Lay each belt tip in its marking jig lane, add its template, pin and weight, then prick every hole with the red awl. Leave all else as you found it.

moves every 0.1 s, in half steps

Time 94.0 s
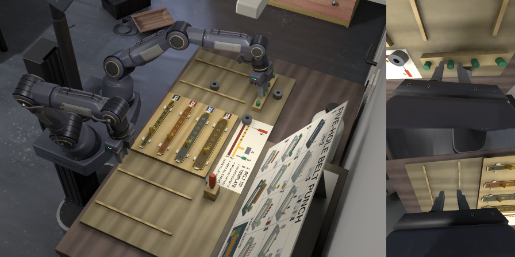C551 R441838496500600500543500590030e369788526 L573871602518597487558500582032e487817631

hold
L498500502
hold
L498500500500500500479
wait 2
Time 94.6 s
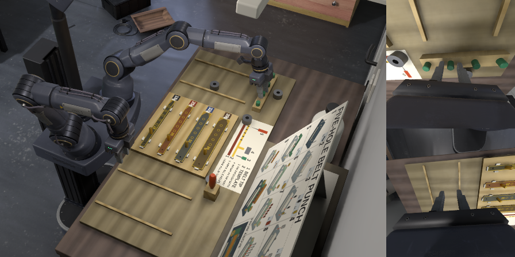C551 R441838496500600500543500590030e369788526 L574871602518598487558500582032e487817631

hold
hold
hold
hold
hold
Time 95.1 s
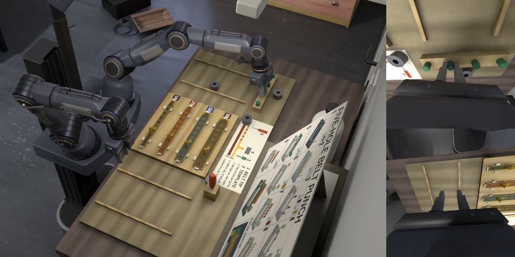C551 R441838496500600500543500590030e369788526 L574871602518598487558500582016e487817631

L498486502
L496470502
L492450495
L485436486
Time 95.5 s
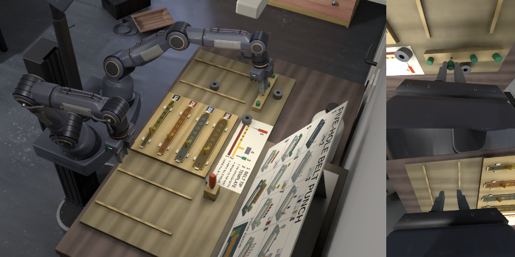C551 R441838496500600500543500590030e369788526 L573864602518597487558500582016e487817630

L469438465
L452448443
L436462423
L427474410
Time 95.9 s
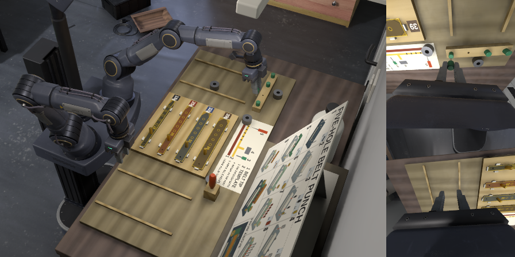C551 R441838496500600500543500590030e369788526 L562854588518597487558500582016e481811626

L423484406
L421490403
L423496408
L423498406
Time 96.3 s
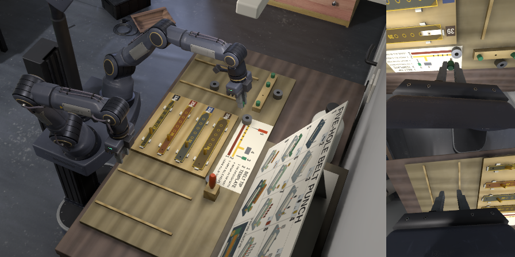C551 R441838496500600500543500590030e369788526 L546852567518597487558500582016e471805619

L423500406
L423500406
L423498406
L425498408
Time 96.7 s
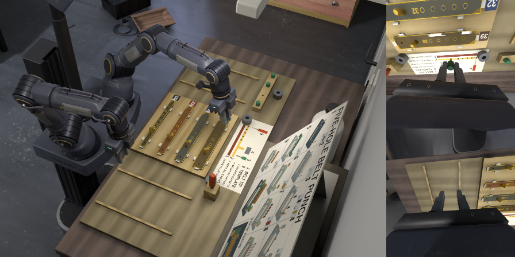C551 R441838496500600500543500590030e369788526 L530852546518598487558500582016e464804610

L425502408
L423508406
L425514408
L430522416
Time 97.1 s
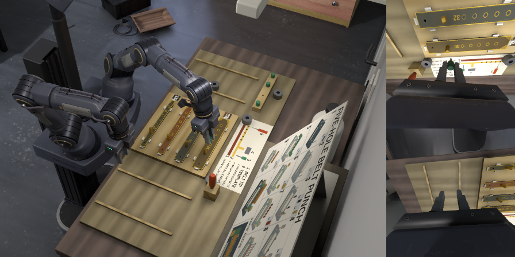C551 R441838496500600500543500590030e369788526 L514855525518598487558500582016e458808597

L441534430
L457542449
L475540471
L489530489
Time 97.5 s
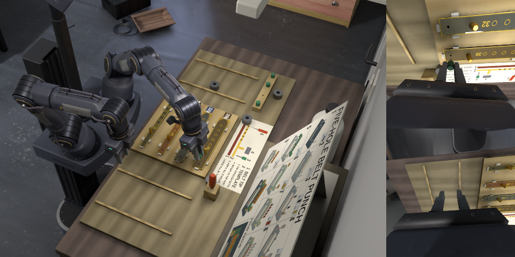C551 R441838496500600500543500590030e369788526 L506863515518598487558500582016e455812590

L496516500
hold
L500498504
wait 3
L500498504
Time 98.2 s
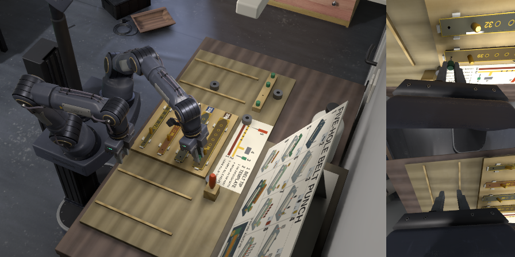C551 R441838496500600500543500590030e369788526 L506865515518597487558500582016e455812590

L499498506
hold
hold
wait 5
L502502502
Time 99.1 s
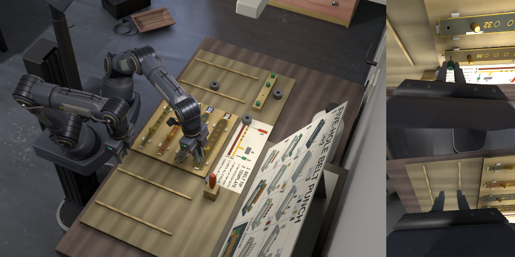C551 R441838496500600500543500590030e369788526 L506865515518597487558500582016e455812590

L502504502502500500500
L500506502
L500508502500500500500
L500508504
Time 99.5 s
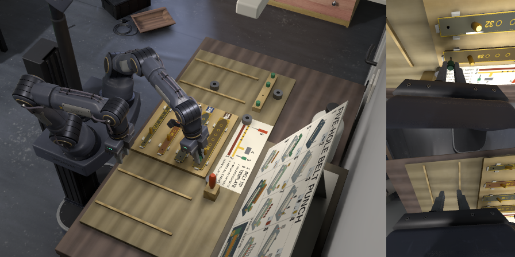C551 R441838496500600500543500590030e369788526 L506867515518598488558499582016e455813589

L498506504
L498506504
L498508504
L500508504
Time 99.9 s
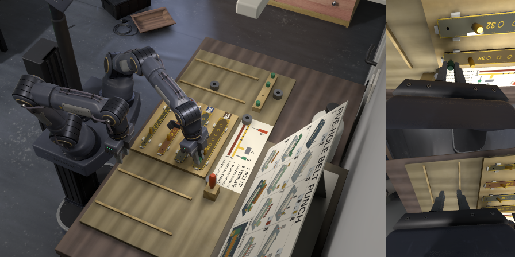C551 R441838496500600500543500590030e369788526 L506869515518598488558499582016e455813590

L500508502
L500510502e494502495
L498510504e494502495
L498508504
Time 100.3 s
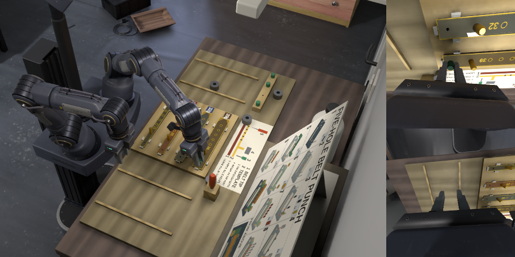C551 R441838496500600500543500590030e369788526 L506871515518598488558500582016e454813589

R500498504 L500504504500500500518
hold
hold
hold
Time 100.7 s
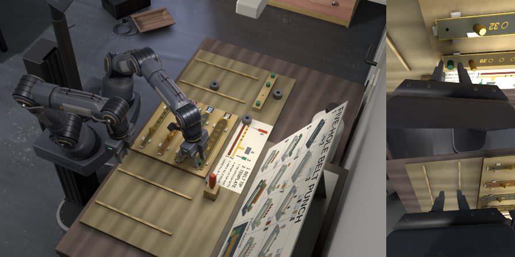C551 R441838496500600500543500590030e369788526 L506871515518598488558499582034e454813589

hold
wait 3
R494498495 L500486502
R489498485 L500470504500500500497
R483498472 L507454515
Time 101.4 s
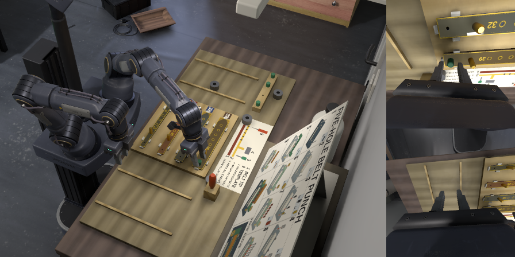C551 R440838494500600500543500590030e369788526 L506868515518598488558499582034e454813589

R480498464 L519446528
R481498468 L543452555
R488498479 L562466579
R495498493 L573480594
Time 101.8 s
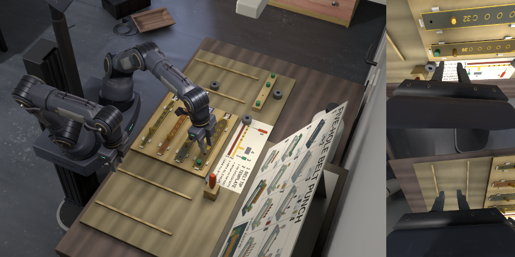C551 R437838487500600501543499590030e369788526 L515859525518598488558499582031e458809595

R498498500 L577490596
L578494599
L580496601
L580498603
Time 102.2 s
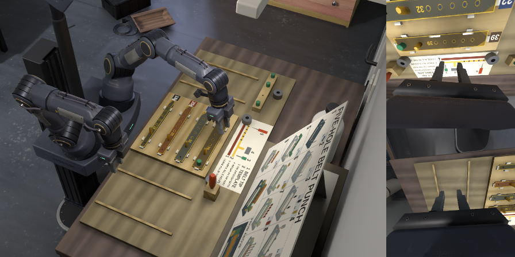C551 R437838486500600501543500590030e369788526 L530858543518598488558500582031e465806607

L578500601
L578498599
L580498601
L578500599
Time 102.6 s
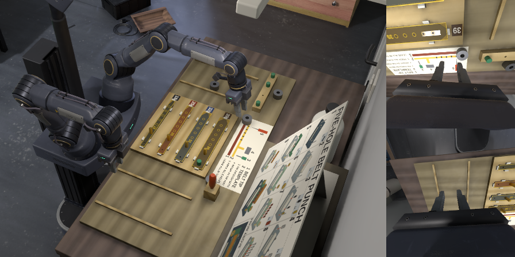C551 R437838487500600500543500590030e369788526 L550858567518598488558500582031e473807617

L577504596
L569512588
L559522574
L535528546
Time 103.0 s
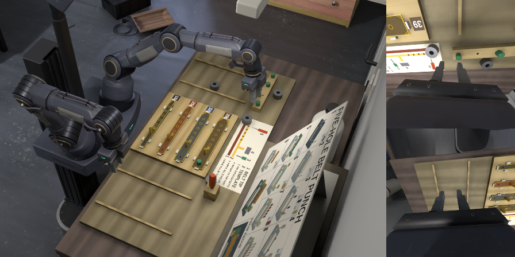C551 R437838487500600500543500590030e369788526 L563860584518598488558500582031e483814623

L514526522
L501514506
hold
L498498502
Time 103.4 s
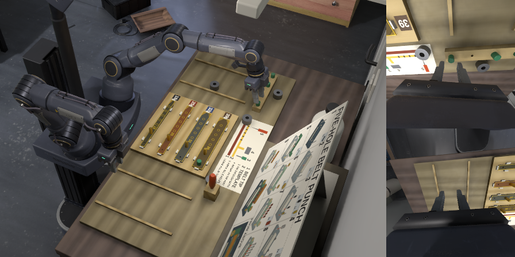C551 R437838487500600500543500590030e369788526 L567864589518598488558500582031e484815624

hold
hold
hold
hold
L496500500
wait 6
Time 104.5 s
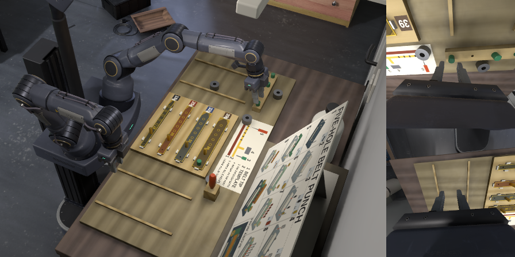C551 R437838487500600500543500590030e369788526 L567865588518598488558499582031e484815624

L498508504498500500500
L499520506
L499524506
L498522502
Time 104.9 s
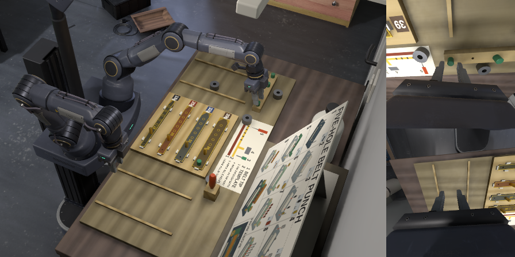C551 R437838487500600500543500590030e369788526 L567867589518598487558500582031e483814625

L498516502
L498510502
L498506502
hold
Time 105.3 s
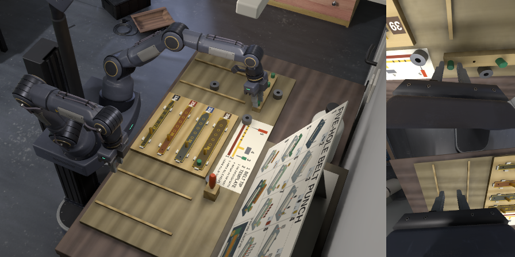C551 R437838487500600500543500590030e369788526 L567871589518598487558500582031e483814626

hold
L498498502498500498480
hold
L498498502500500500500
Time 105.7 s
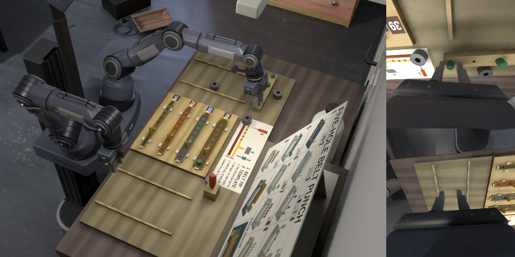C551 R437838487500600500543500590030e369788526 L567871589519597487558500582031e483813626

L498500500
hold
hold
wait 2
L498488502
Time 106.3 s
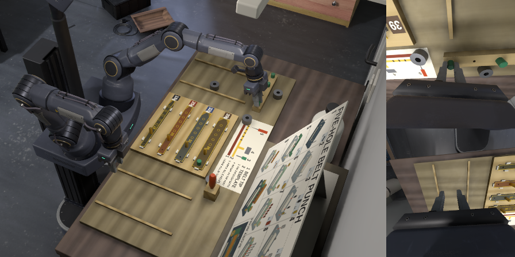C551 R437838487500600500543500590030e369788526 L567871589518597487558500582016e483814626

L496474502
L492456497
L481446488
L455452465
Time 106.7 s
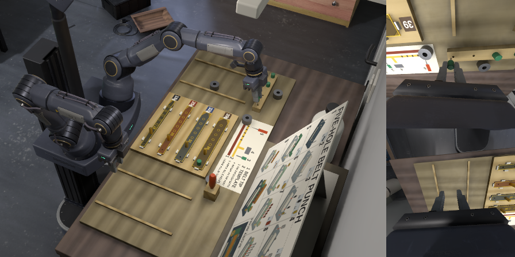C551 R437838487500600500543500590030e369788526 L565863588518597487558500582016e482813625

L433466447
L416482435
L409492428e442458480
L405496426
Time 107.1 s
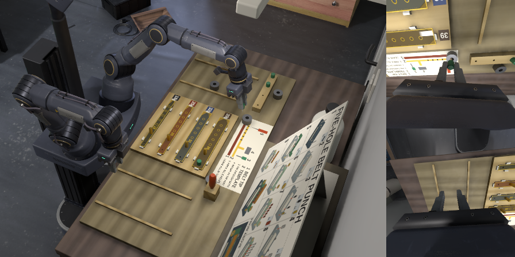C551 R437838487500600500543500590030e369788526 L547859572519597487558500582016e471803622

L405498424
L405500424
L407498426
L405498426
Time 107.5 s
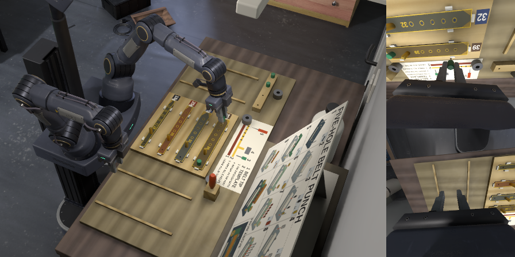C551 R437838487500600500543500590030e369788526 L529859557519597487558500582016e460798618

L403498424
L405500426
L407498424
L407500426
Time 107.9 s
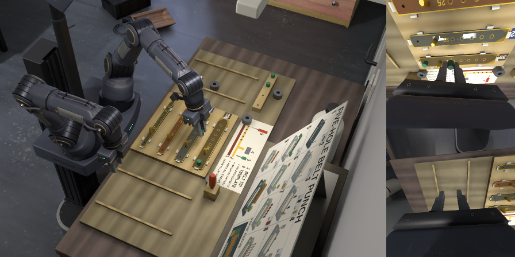C551 R437838486500600500543500590030e369788526 L506859538519597487558500582016e452796611

L411502428
L418510435
L431516447
L455522467
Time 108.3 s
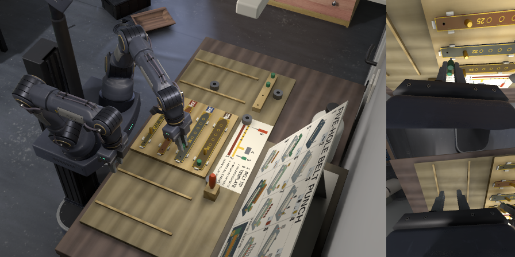C551 R437838486500600500543500590030e369788526 L490861524519597487558500582016e445798603

L481522488
L494514499
hold
hold
hold
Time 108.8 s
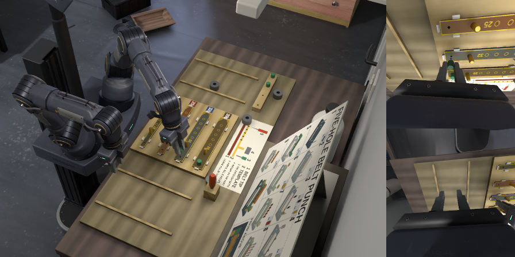C551 R437838486500600500543500590030e369788526 L489864523518597487558500582016e444799601

hold
hold
L502498504
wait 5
L500498504
hold
hold
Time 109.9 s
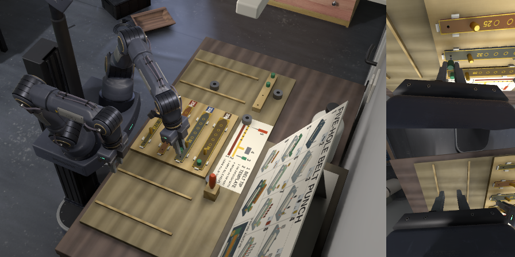C551 R437838486500600500543500590030e369788526 L489864523518597487558500582016e444799601

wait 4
L498500502
L498504502
L498508502502500502500
L500508504
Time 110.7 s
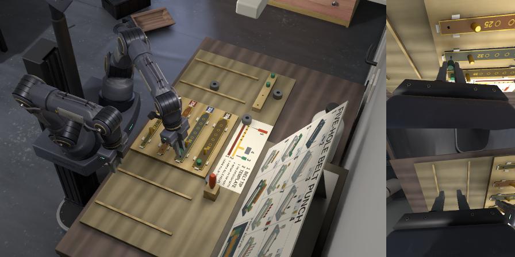C551 R437838486500600500543500590030e369788526 L489865523517598488558500582016e444799601

L500508504500500500500
L498506504
L498506502
L500506502
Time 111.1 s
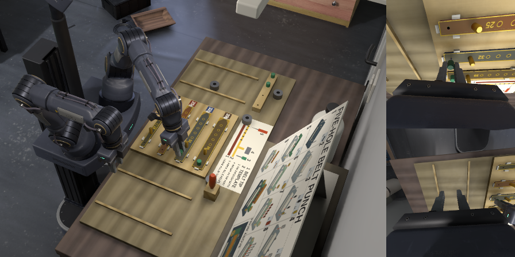C551 R437838486500600500543500590030e369788526 L489867523518598488558500582016e444799601

L500508502
L500510504
L500510504
L500510502
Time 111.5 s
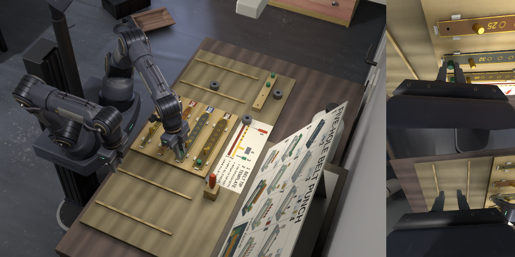C551 R437838486500600500543500590030e369788526 L489870523518598488558500582016e445800600

L500508502
L500508504
L500506504498500500518
L500502502
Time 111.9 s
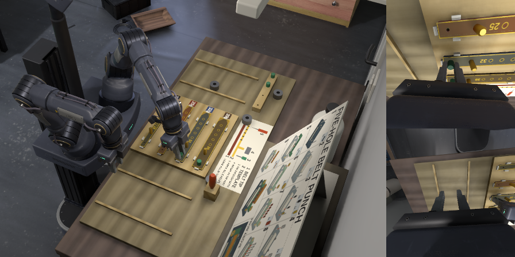C551 R437838486500600500543500590030e369788526 L489871523518598487558500582016e445800600

L500500502500500500500
hold
hold
hold
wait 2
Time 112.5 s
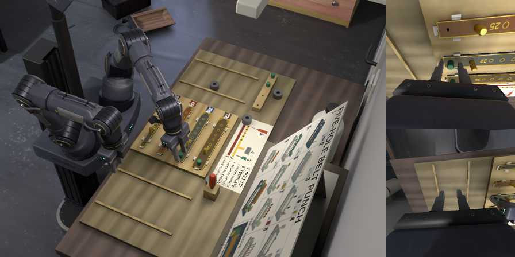C551 R437838486500600500543500590030e369788526 L489871523518598487558500582034e445800600

R493498491 L500484504
R486500476 L501468506500498500497
R476500459 L511452515498498498500
R471498447 L527446531498498498500
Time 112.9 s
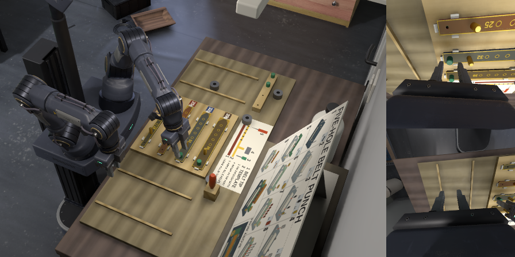C551 R434838481500600501543500590030e370788525 L490865524518597487557500582031e445799602

R475498453 L552454558498496498500
R483498468 L576468580498492496500e515480548
R491498487 L587484593496492496500e517482550
L591492596496492496500e523486553
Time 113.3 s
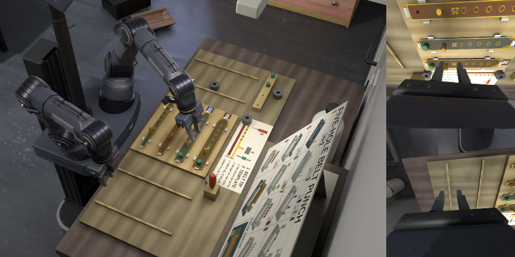C551 R430838473500600501543499590030e372789525 L503858537521597487554500584031e448794612

L589496596496492496500
L591498594497494494500
L591498596499494494500
L589498596499492494500
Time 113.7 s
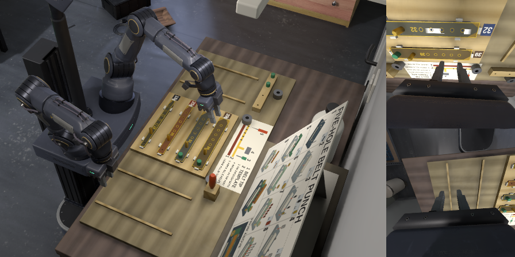C551 R430838473500600500543500590030e372788525 L525858560526596485549500587031e454793622

L589498596497492494500
L589498594496492496500
L591498596498492496500
L589500594499492494500
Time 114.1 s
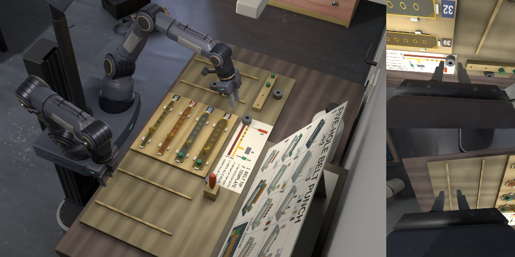C551 R430838473500600500543500590030e372788525 L545858580530594485544500590031e461795630

L589498594499492494500
L591498596497492494500
L589500594497494494500
L591502596499494494500
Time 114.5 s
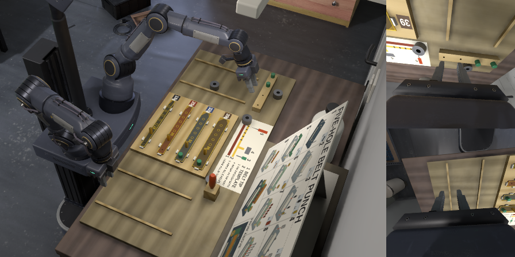C551 R430838473500600500543500590030e372788525 L564858600534593485539500592031e470800635

L582512587499494494500
L565522569498494496500
L541526546498494496500
L520526522
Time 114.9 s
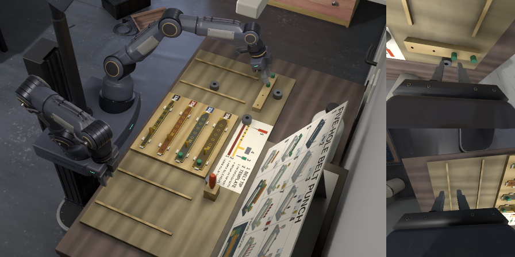C551 R430838473500600500543500590030e372788525 L579862615538592486535500594031e479807638

L503516506
L498504502
hold
hold
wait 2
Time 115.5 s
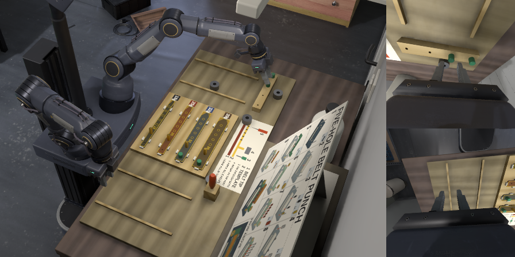C551 R430838473500600500543500590030e372788525 L580864616538591486534500594031e480808639

L498498500
L496498498
hold
hold
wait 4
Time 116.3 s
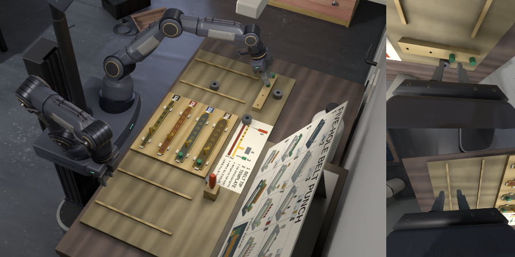C551 R430838473500600500543500590030e372788525 L580864616538591486534500594031e480807638

L500508504
L501518506
L502524504
L498522502
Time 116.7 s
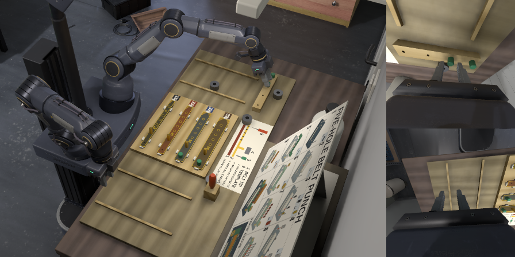C551 R430838473500600500543500590030e372788525 L580869616538591486534500594031e480808639

L498516502
L498508502
L498504502
hold
